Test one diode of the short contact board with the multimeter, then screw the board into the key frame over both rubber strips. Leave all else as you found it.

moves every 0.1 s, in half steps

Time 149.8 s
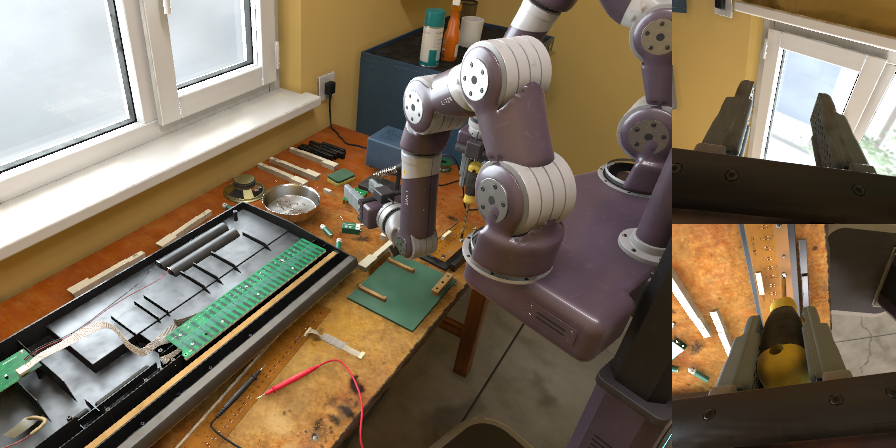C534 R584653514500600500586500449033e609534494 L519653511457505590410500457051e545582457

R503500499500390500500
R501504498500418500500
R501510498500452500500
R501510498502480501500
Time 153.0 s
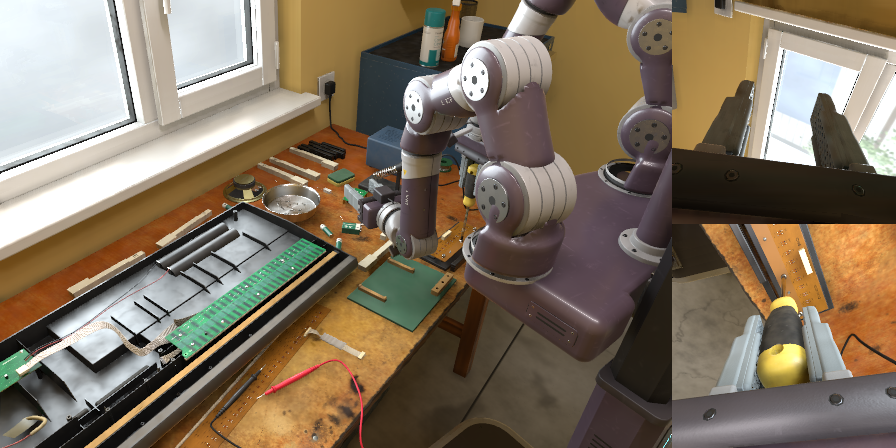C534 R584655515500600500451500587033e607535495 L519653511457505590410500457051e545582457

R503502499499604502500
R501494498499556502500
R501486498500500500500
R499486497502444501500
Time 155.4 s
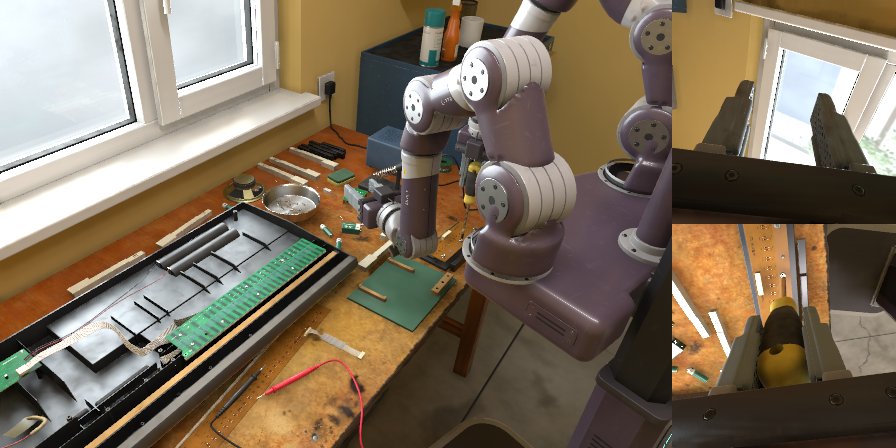C534 R584653514500600500586500449033e609534494 L519653511457505590410500457051e545582457

R502500501502390501500
R501504498500418500500
R501508498500454500500
R501510498500480500500
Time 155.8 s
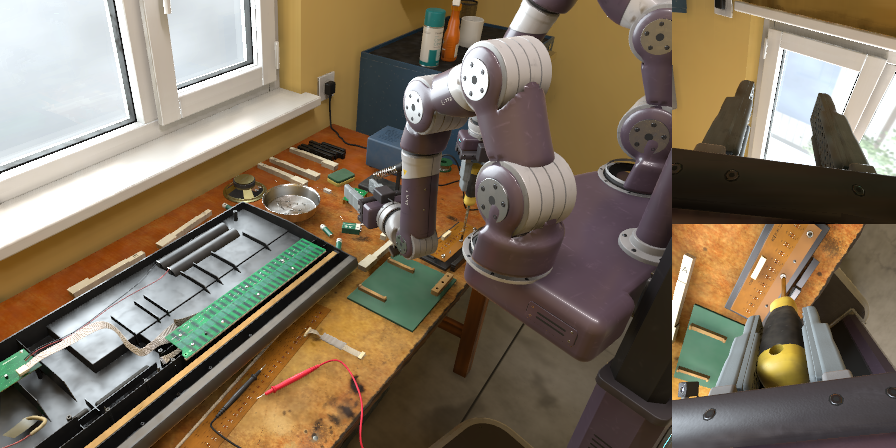C534 R584655515500600500600500506033e608535494 L519653511457505590410500457051e545582457

R501506498
R501504498
hold
hold
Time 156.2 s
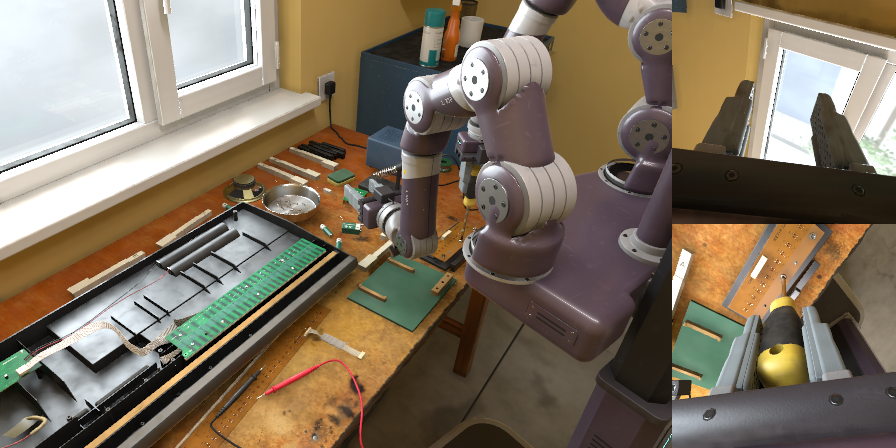C534 R584655515500600500600500509033e608535494 L519653511457505590410500457051e545582457

R503504499500546500500
R503504499500590500500
R501504498500610500500
R501504498500612500500
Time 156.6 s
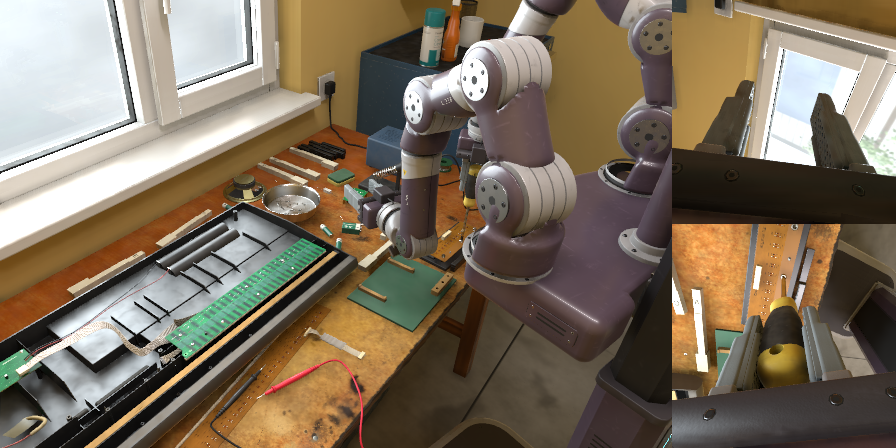C534 R584655515500600500592500460033e608535495 L519653511457505590410500457051e545582457

R501504498500612500500
R502504496500612500500
R502504496500612500500
R501504498500612500500
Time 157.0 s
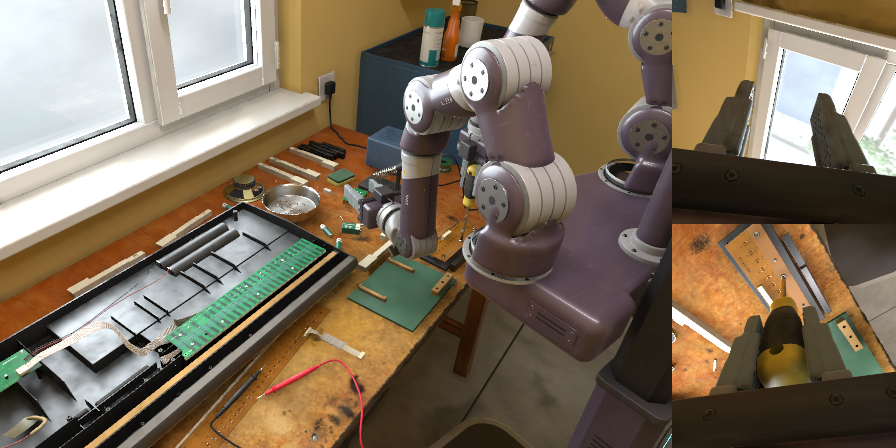C534 R584655514500600500536500407033e608535494 L519653511457505590410500457051e545582457

R501504498500612500500
R501504498500612500500
R501504498500614500500
R501504498500614500500
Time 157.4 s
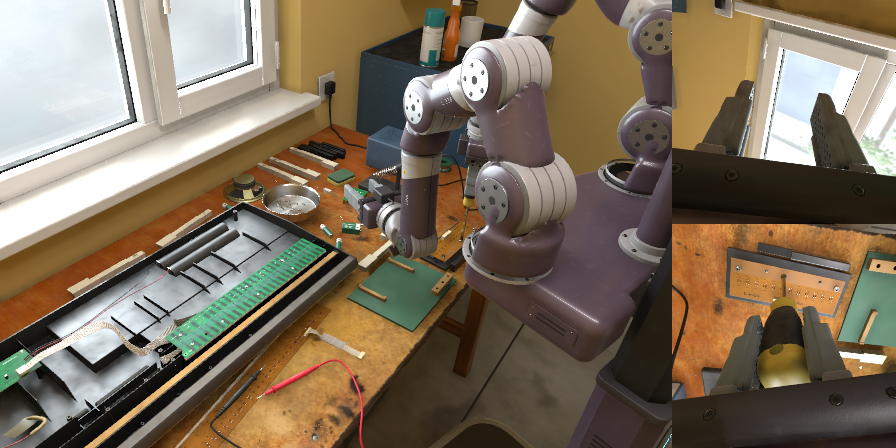C534 R584655514500600500458500409033e607535494 L519653511457505590410500457051e545582457

R501504498500612500500
R501504498500612500500
R501504498499612502500
R501504498499612502500
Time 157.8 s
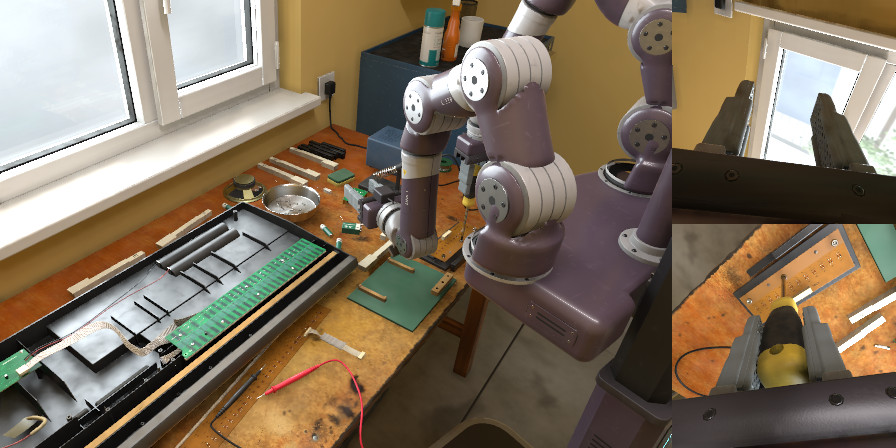C534 R584655514500600500406500467033e607536494 L519653511457505590410500457051e545582457

R501504498500612500500
R499504497500612500500
R501504498500612500500
R500504500501612503500
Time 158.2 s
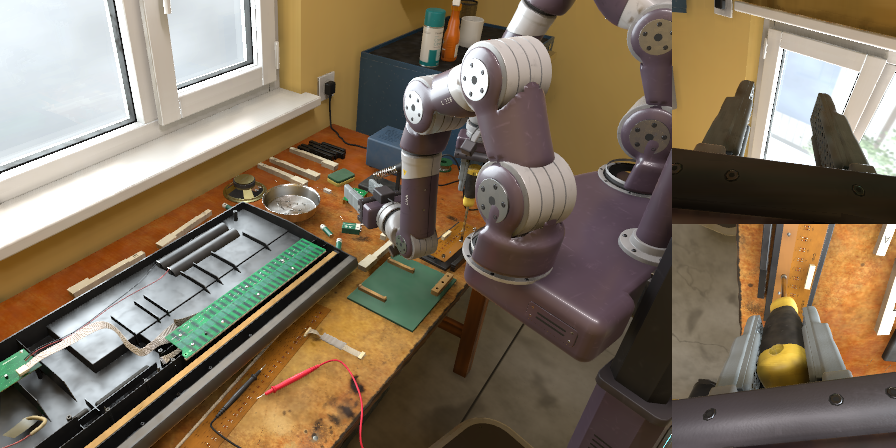C534 R583655515501600500410501544033e607536494 L519653511457505590410500457051e545582457

R503504499501612503500
R503504499501612503500
R500504500500612500500
R500502500500604500500
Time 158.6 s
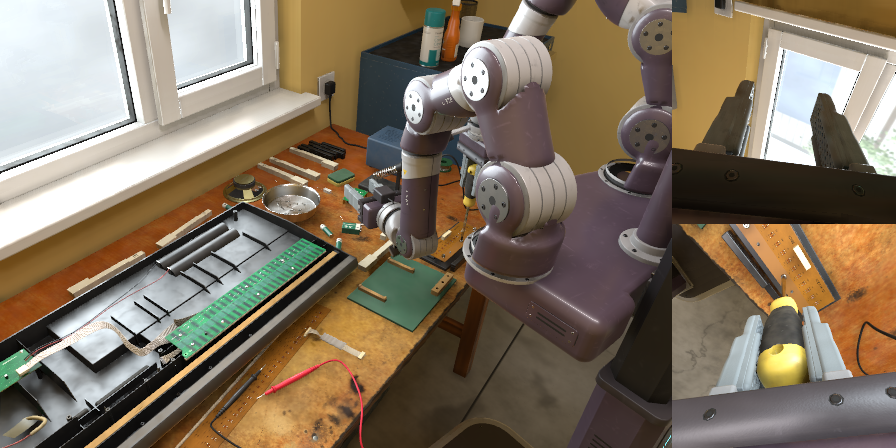C534 R584655515500600500469500595033e607536495 L519653511457505590410500457051e545582457

R501494498
R501486498501500503500
R501486498500444500500
R502492496500406500500
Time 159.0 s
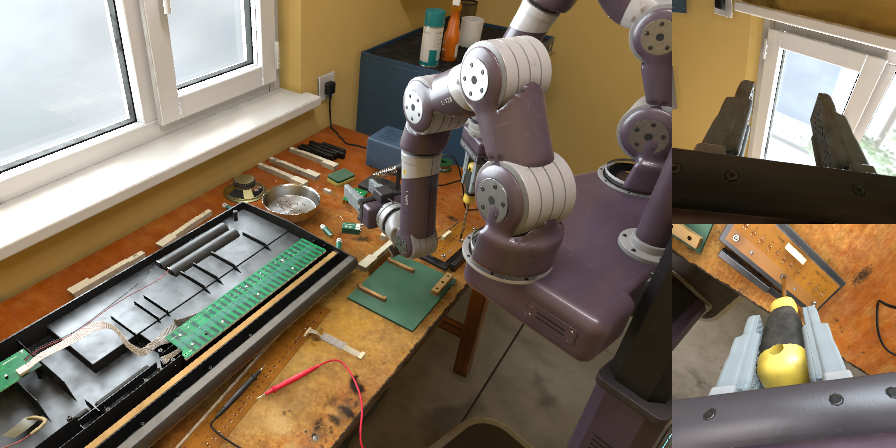C534 R583654515500600500476500597033e608534494 L519653511457505590410500457051e545582457

R501498498500390500500
R501498498500386500500
R501498498500386500500
R502498496500384500500
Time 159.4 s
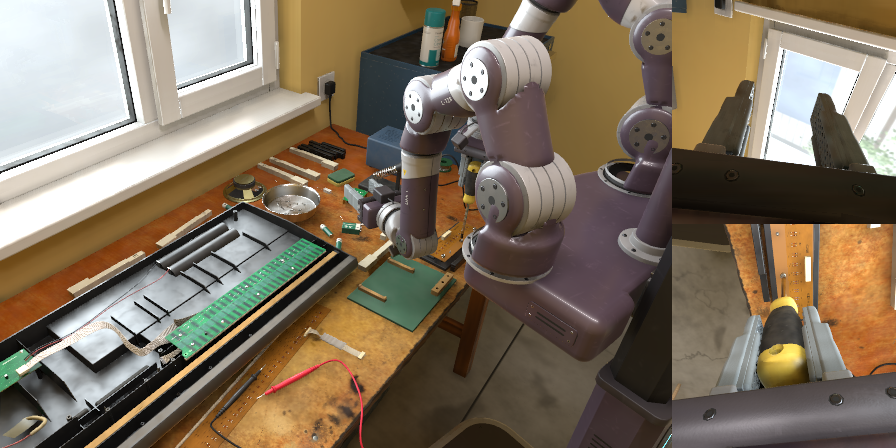C534 R583654515500600500413500549033e608534494 L519653511457505590410500457051e545582457

R502498496500386500500
R502498496500386500500
R501498498500386500500
R501500498500384500500
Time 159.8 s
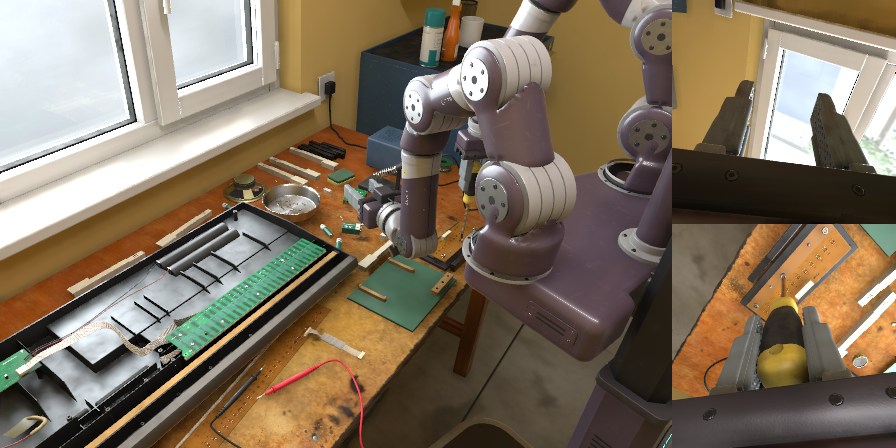C534 R583654514500600500405500469033e609534493 L519653511457505590410500457051e545582457

R503500499500384500500
R503498497500386500500
R503498497500386500500
R503498499500384500500
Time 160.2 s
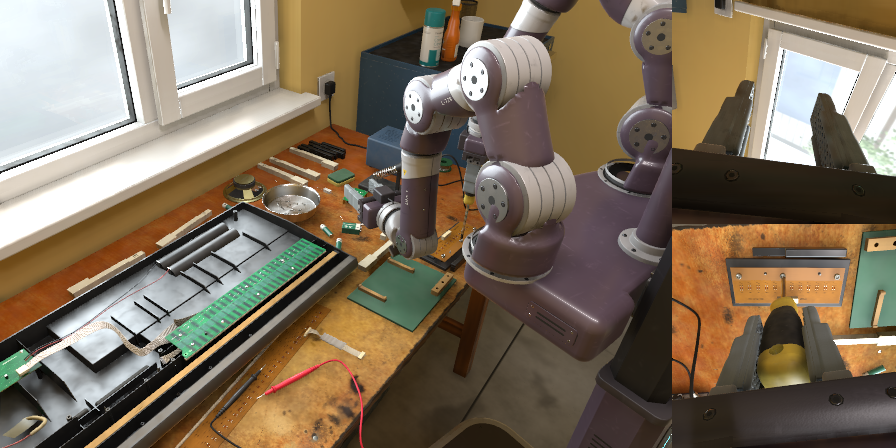C534 R584654514500600500459500409033e609534494 L519653511457505590410500457051e545582457

R502498501500384500500
R502498501502386501500
R503498499502386501500
R501498498500386500500
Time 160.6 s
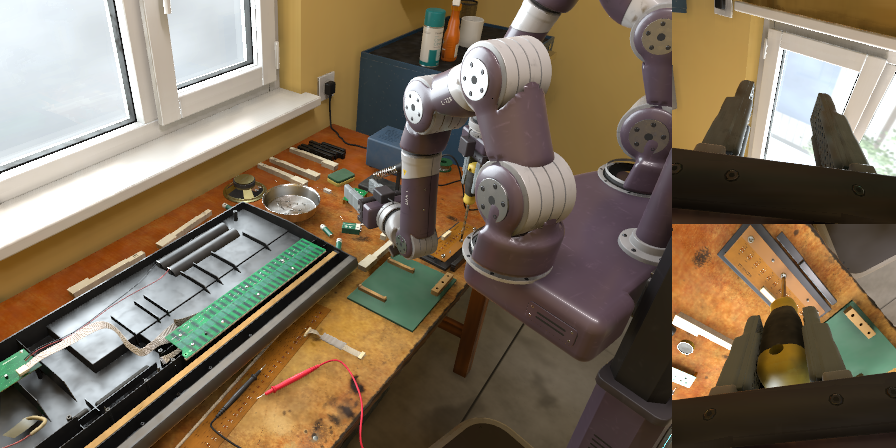C534 R584654514500600500540500408033e609534494 L519653511457505590410500457051e545582457

R501498498500384500500
R500498500500384500500
R502498501502386501500
R500498500502392501500
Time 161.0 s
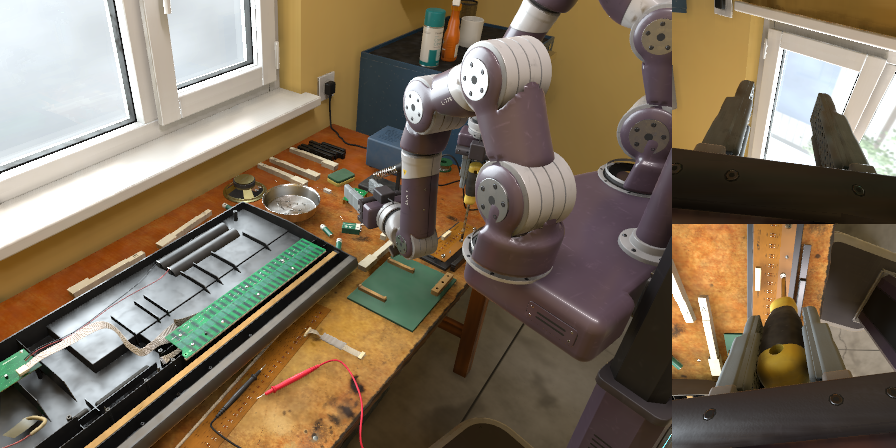C534 R584654515500600500595500468033e609534494 L519653511457505590410500457051e545582457

R501504498500420500500
R501508498500452500500
R503510499500480500500
R503508499
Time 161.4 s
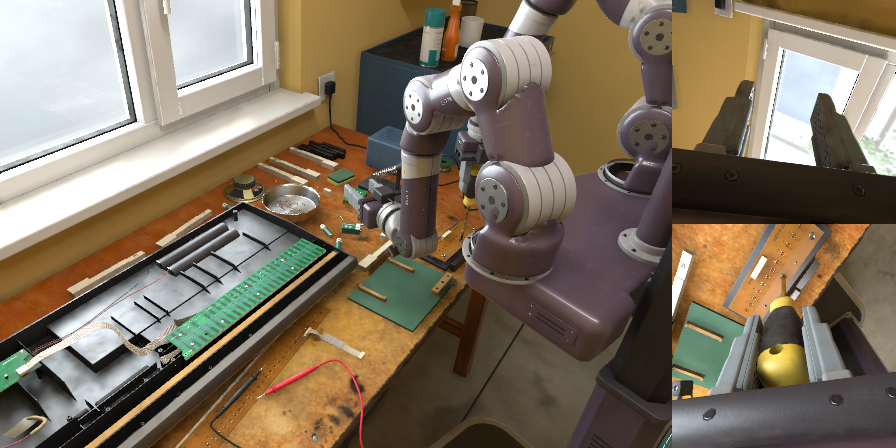C534 R584655515500600500600500508033e608535494 L519653511457505590410500457051e545582457

R501502498500500500500
hold
hold
hold
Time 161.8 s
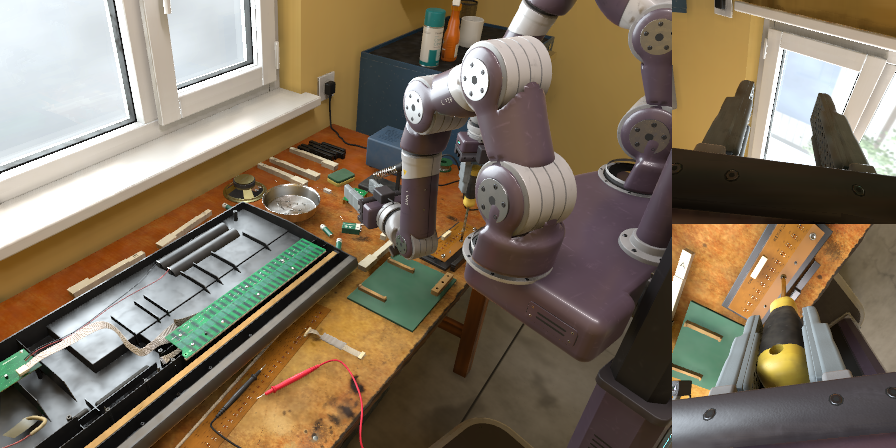C534 R584655515500600500600500509033e608536494 L519653511457505590410500457051e545582457

R503502499500544500500
R503502497500590500500
R502504496502610501500
R502504496500612500500
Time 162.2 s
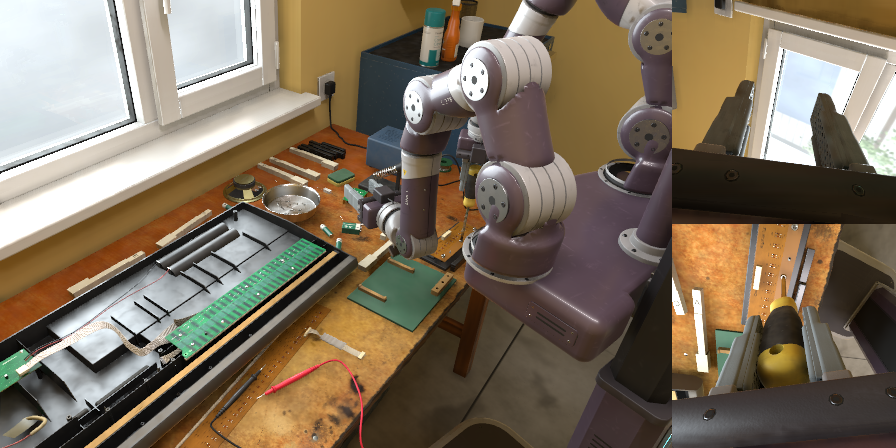C534 R584655515500600500592500460033e608536494 L519653511457505590410500457051e545582457

R501504498500612500500
R501502498500612500500
R502504496500612500500
R502504496500612500500
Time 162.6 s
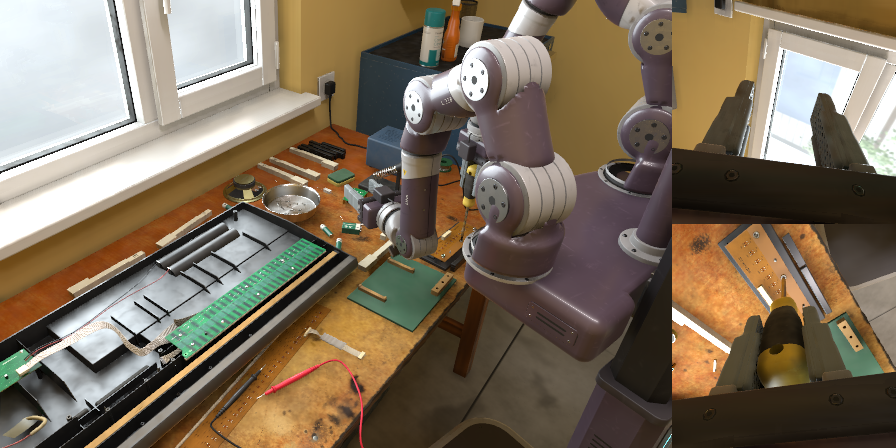C534 R584655514500600500536500407033e608536494 L519653511457505590410500457051e545582457

R502504496500612500500
R501502498499612502500
R501504498499612502500
R501504498500612500500
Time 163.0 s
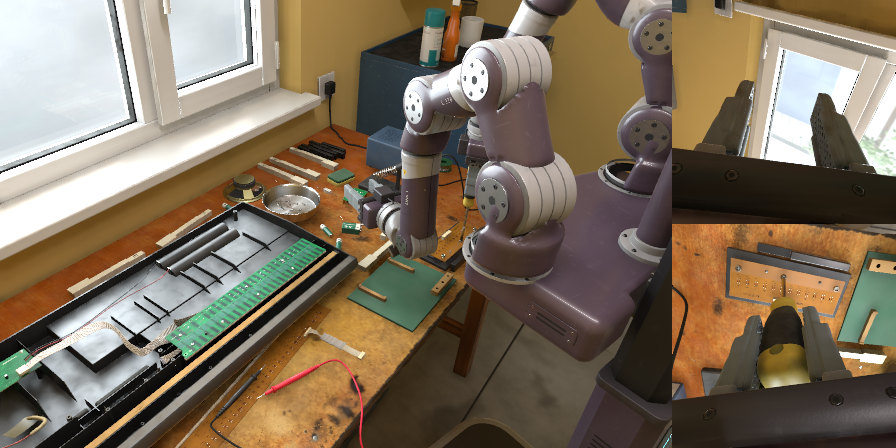C534 R584655514500600500458500409033e608536494 L519653511457505590410500457051e545582457

R499504497500612500500
R501504498500614500500
R501504498499612502500
R501504498499612502500
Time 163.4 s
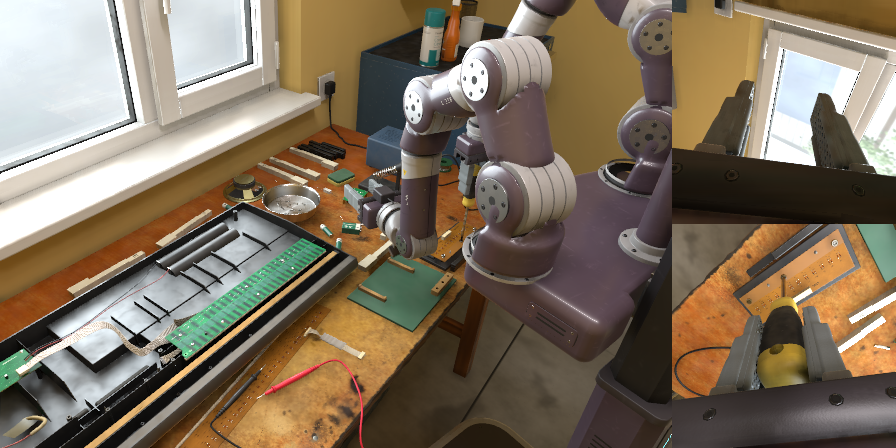C534 R583655514500600500406500467033e607536494 L519653511457505590410500457051e545582457

R501504498500612500500
R501502498500614500500
R501504498502612501500
R501504498502612501500
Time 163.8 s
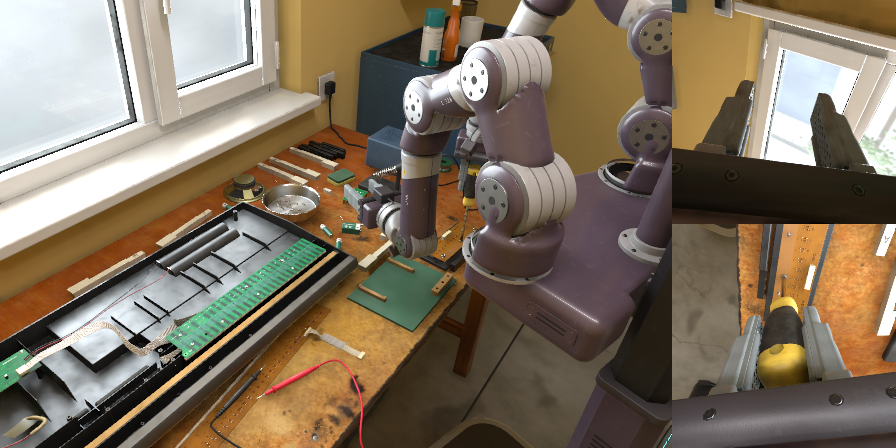C534 R583655515501600500410500544033e607536494 L519653511457505590410500457051e545582457

R503502499501612503500
R503502499499612502500
R502504501500612500500
R501502498500604500500
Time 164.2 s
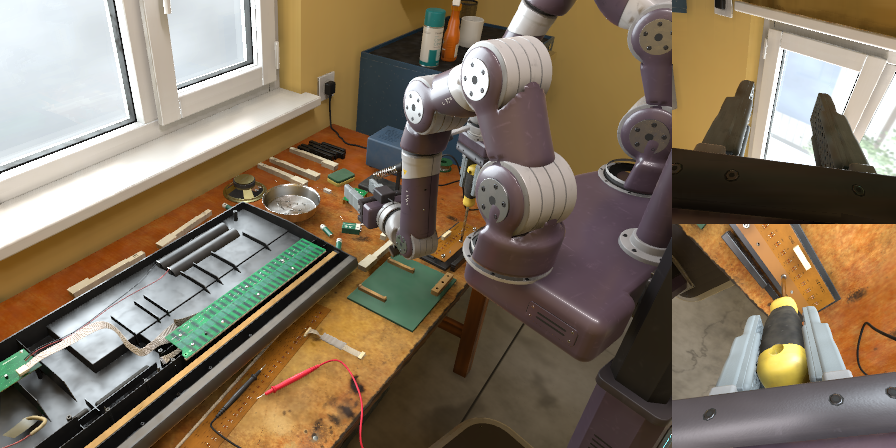C534 R583656515500600500469500595033e607536495 L519653511457505590410500457051e545582457

R502494496
R501486498502500501500
R501486498500444500500
R501492498500406500500
